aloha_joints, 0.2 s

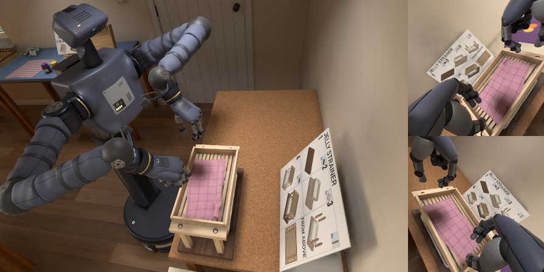R joints 90 60 -76 100 99 -71 -2, 540 -235 318, -9 1 -100, 71 70 -6, 27, tips 15 25 124, 23 68 125, 6 68 125, -10 40 66, -22 40 59. L joints 112 15 -96 107 77 -80 91, 481 -48 320, -8 -5 -100, -99 6 8, 27, tips 15 -26 124, 24 -68 125, 6 -68 125, -10 -40 66, -22 -40 59. Torso joints 732. Base. Camera 927 -534 917, -45 57 -68, 86 48 -16
[1.946, 0.264, -1.681, 1.863, 1.347, -1.396, 1.596, 0.28, 0.015, -0.026, 0.124, 0.024, -0.068, 0.125, 0.006, -0.068, 0.125, -0.010, -0.040, 0.066, -0.022, -0.040, 0.059, 1.579, 1.042, -1.319, 1.743, 1.719, -1.245, -0.042, 0.28, 0.015, 0.025, 0.124, 0.023, 0.068, 0.125, 0.006, 0.068, 0.125, -0.010, 0.040, 0.066, -0.022, 0.040, 0.059, 0.732, 0.000, 0.000, 0.000]

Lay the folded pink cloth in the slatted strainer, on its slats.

done
